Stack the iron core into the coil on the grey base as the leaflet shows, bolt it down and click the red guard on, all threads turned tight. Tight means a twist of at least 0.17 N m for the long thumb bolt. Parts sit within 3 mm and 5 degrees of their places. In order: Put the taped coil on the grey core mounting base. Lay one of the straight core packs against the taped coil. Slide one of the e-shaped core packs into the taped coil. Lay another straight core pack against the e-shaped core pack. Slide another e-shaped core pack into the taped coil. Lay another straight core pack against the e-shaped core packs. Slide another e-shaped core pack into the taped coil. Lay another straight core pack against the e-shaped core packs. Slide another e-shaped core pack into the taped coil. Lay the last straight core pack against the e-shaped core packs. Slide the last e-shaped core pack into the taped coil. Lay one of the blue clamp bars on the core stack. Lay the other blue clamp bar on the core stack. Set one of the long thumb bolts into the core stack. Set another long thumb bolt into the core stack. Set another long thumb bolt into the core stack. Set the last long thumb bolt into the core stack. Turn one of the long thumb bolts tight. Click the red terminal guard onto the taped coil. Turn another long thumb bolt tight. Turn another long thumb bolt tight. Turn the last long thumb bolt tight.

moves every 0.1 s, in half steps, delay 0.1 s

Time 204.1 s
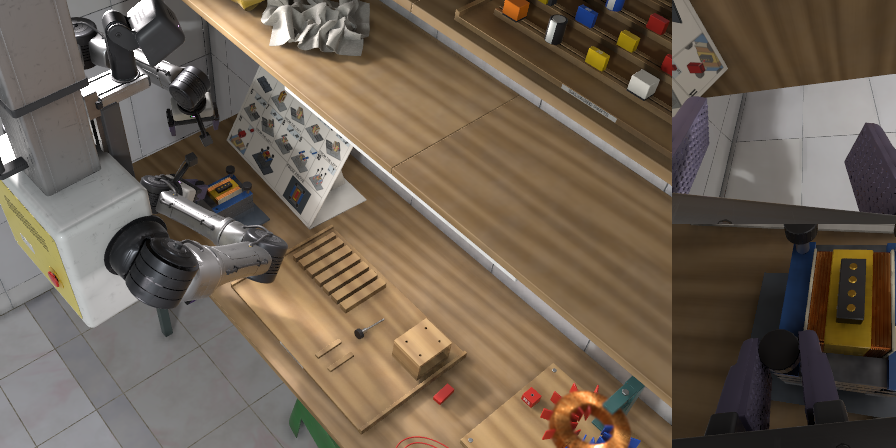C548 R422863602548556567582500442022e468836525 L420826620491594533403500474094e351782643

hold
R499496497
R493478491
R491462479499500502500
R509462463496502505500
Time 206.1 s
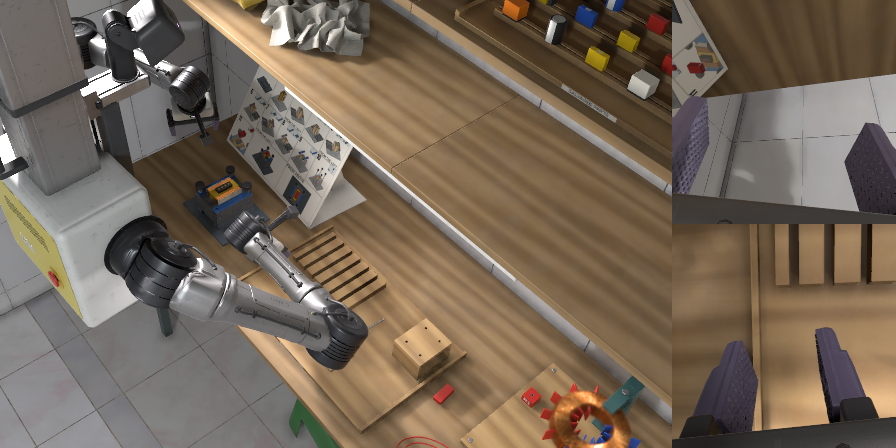C548 R477862547533585541573504432042e510824463 L419826620491594533403500474094e351782643

R582516430489506511500e512448410
R580516429487506510500e508448417
R580518429487506510500e503450423
R580518429487506510500
R582516430487506510500
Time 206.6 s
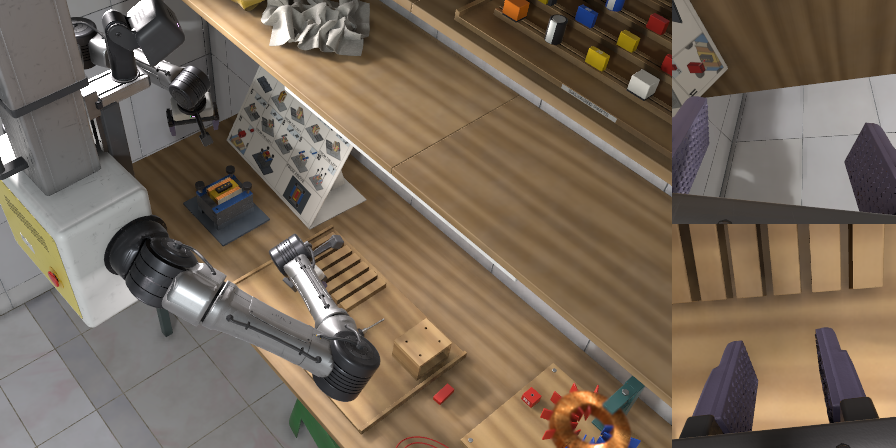C548 R499867528526592529569503428042e514810438 L419826620491594533403500474094e351782643

R580516431488506508500
R577516432488506508500
R568516437488506508500
R554512453491504505500
R536508469494502504500
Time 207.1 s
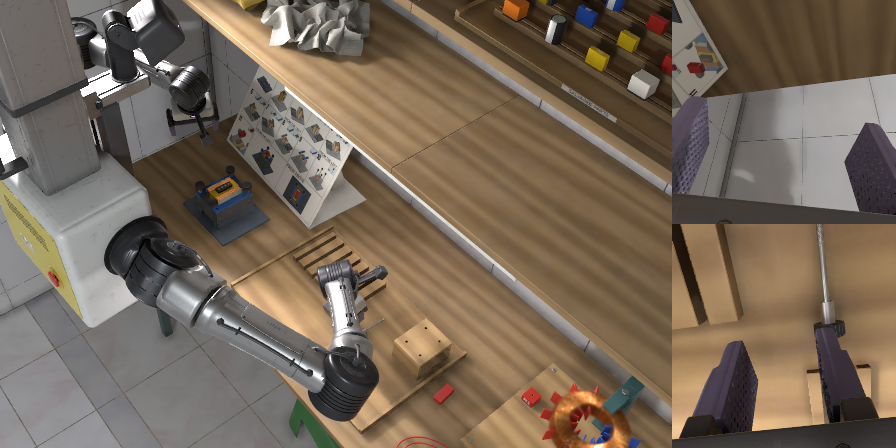C548 R521871509519597517565501424042e512800424 L419826620491594533403500474094e351782643

R517504483
R506500496
hold
R499500502
hold
hold
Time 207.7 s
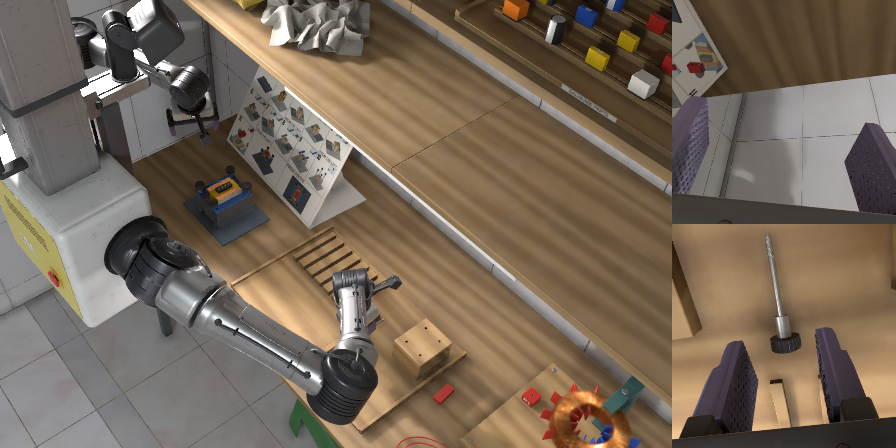C548 R526872505517597514564500423042e511799422 L419826620491594533403500474094e351782643

R500510500500502500500
R502524501500506500500
R501534503
R499538502501502498500
R500532500e501508507
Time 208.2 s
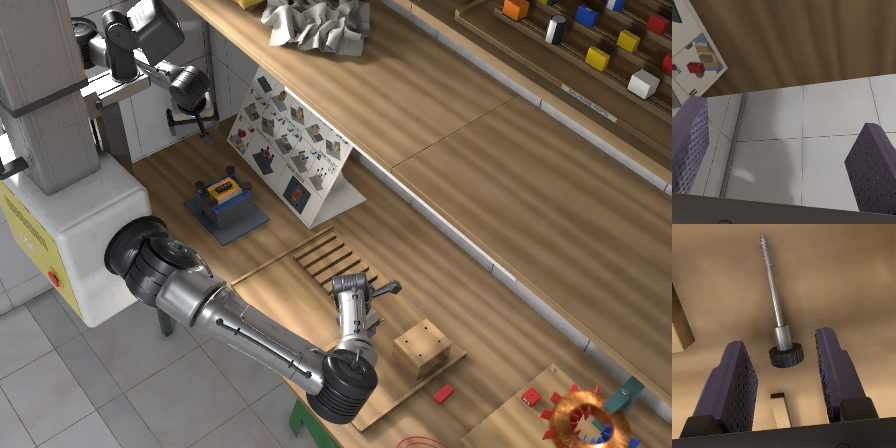C548 R526878505518597514562500422042e511801423 L419826620491594533403500474094e351782643

R501524498
R503514499
hold
hold
R498500499500500500460
R498500499500500500460
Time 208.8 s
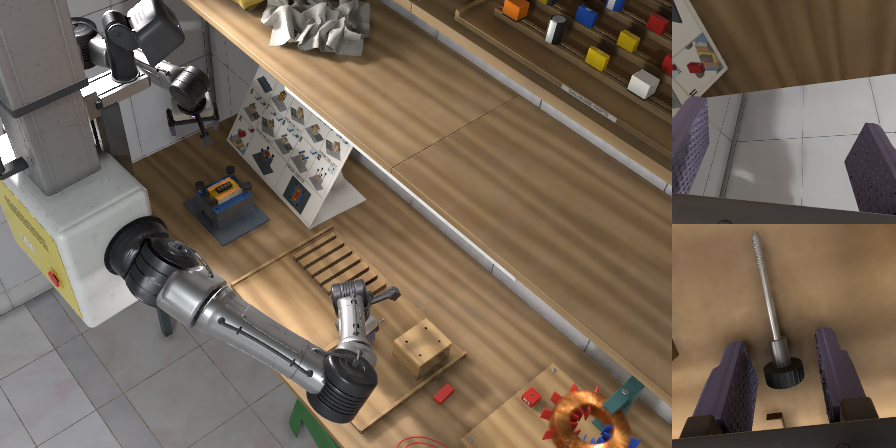C548 R526883505518597514562500422042e512803425 L420826620491594533403500474094e351782643

R500500500500500500460
hold
hold
R500500500500500500466
hold
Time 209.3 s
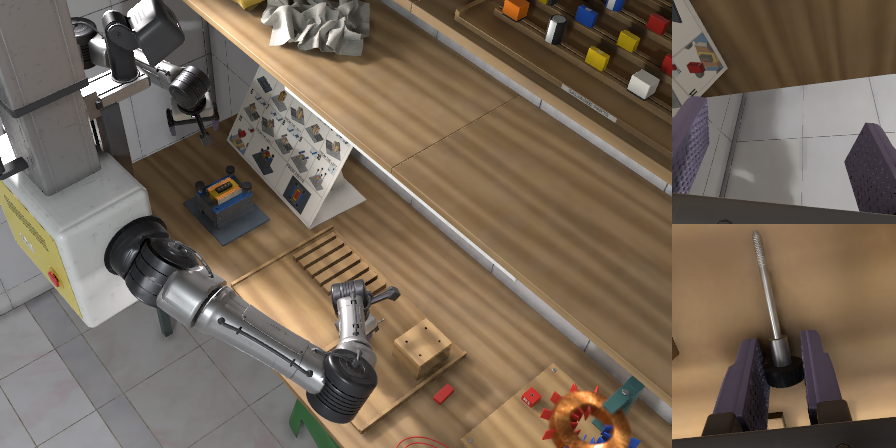C548 R526883505518597514562500422023e511803425 L419826620491594533403500474094e351782643

hold
R499494502 L499500497
R499474502501502503500 L499502493499492497500e502490501
R493456506503504503500 L497506486496482494500e502484501
R480454518507510509500 L497510480495476491500e502490501
